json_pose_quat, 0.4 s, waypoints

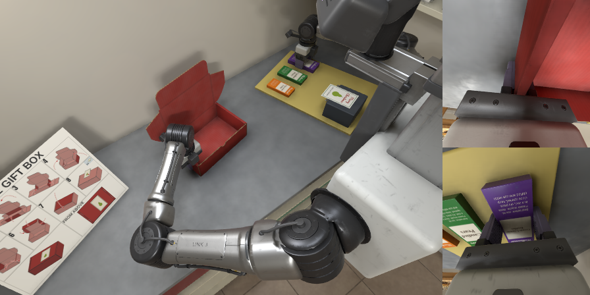R 596 -467 28, 0 -1 -100, 18 -98 1, 56. L 518 232 29, 0 0 -100, 9 -100 0, 9. Base. Camera 20 410 880, 46 -30 -83, -64 -76 -8
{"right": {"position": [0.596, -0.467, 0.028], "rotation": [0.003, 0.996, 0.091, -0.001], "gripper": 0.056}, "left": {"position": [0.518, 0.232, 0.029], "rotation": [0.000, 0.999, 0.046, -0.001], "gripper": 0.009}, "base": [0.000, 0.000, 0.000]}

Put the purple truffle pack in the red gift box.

{"right": {"position": [0.596, -0.467, 0.038], "rotation": [0.001, 0.996, 0.086, -0.002], "gripper": 0.045}, "left": {"position": [0.519, 0.231, 0.029], "rotation": [0.002, 0.999, 0.046, 0.000], "gripper": 0.000}, "base": [-0.001, 0.000, 0.000]}
